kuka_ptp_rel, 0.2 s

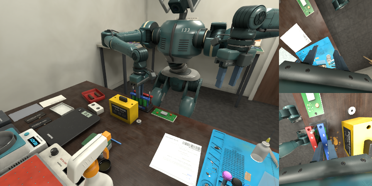R joints 90 20 -98 97 -91 83 -13, 436 -33 82, 0 0 -100, 100 -1 0, 15. L joints 133 65 -123 110 -71 91 -91, 403 324 232, 0 0 -100, -76 65 0, 50. Torso joints 309. Base. Camera 950 316 436, -72 -49 -48, -57 82 0

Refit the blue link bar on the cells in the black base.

R: PTP_REL {A1 0.00, A2 0.01, A3 0.00, A4 0.06, A5 -0.06, A6 -0.05, A7 0.05}
R: GRIP(29.9)
